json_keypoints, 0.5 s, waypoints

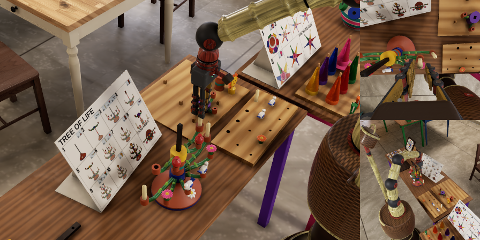R 479 385 307, 1 1 -100, 16 -99 -1, 25. Base. Camera -284 1311 1387, 49 -53 -69, -71 -71 4
{"arm": {"points": [477.7, 383.8, 426.5, 475.8, 407.1, 306.7, 482.9, 362.4, 306.4]}, "base": [0.0, 0.0, 0.000]}

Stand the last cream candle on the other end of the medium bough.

{"arm": {"points": [487.3, 330.6, 447.6, 484.2, 356.1, 327.6, 492.2, 305.4, 327.7]}, "base": [0.1, 0.0, 0.000]}
